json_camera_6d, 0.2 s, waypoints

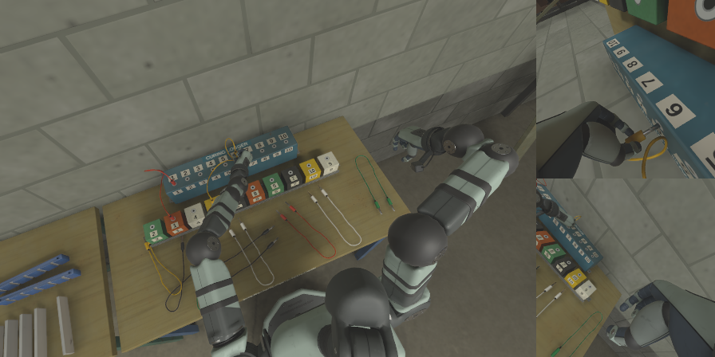R 365 -70 780, 6 46 88, -38 -81 45, 15, tips 13 20 104, 12 59 106, 5 36 62, -8 34 55. L -125 -98 1137, -55 -41 73, -74 64 -21, 3, tips 12 -28 104, 13 -50 105, 5 -37 54, -8 -36 48. Base. Camera 1915, -6 -46 -89
{"right": {"position": [0.365, -0.070, 0.780], "rotation": [-0.925, 0.361, -0.123, -0.376, -0.810, 0.450], "gripper": 0.015, "thumb": [0.013, 0.020, 0.104], "index": [0.012, 0.059, 0.106], "middle": [0.005, 0.036, 0.062], "ring": [-0.008, 0.034, 0.055]}, "left": {"position": [-0.125, -0.098, 1.137], "rotation": [0.376, 0.656, 0.654, -0.742, 0.636, -0.211], "gripper": 0.003, "thumb": [0.012, -0.028, 0.104], "index": [0.013, -0.050, 0.105], "middle": [0.005, -0.037, 0.054], "ring": [-0.008, -0.036, 0.048]}, "base": [0.000, 0.000, 0.000]}

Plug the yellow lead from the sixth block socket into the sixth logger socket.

{"right": {"position": [0.365, -0.070, 0.779], "rotation": [-0.925, 0.361, -0.122, -0.376, -0.810, 0.450], "gripper": 0.015, "thumb": [0.012, 0.020, 0.105], "index": [0.012, 0.059, 0.106], "middle": [0.005, 0.036, 0.062], "ring": [-0.008, 0.034, 0.056]}, "left": {"position": [-0.126, -0.097, 1.137], "rotation": [0.374, 0.645, 0.667, -0.742, 0.639, -0.202], "gripper": 0.000, "thumb": [0.013, -0.035, 0.102], "index": [0.015, -0.043, 0.103], "middle": [0.006, -0.038, 0.053], "ring": [-0.008, -0.036, 0.047]}, "base": [0.000, 0.000, 0.000]}
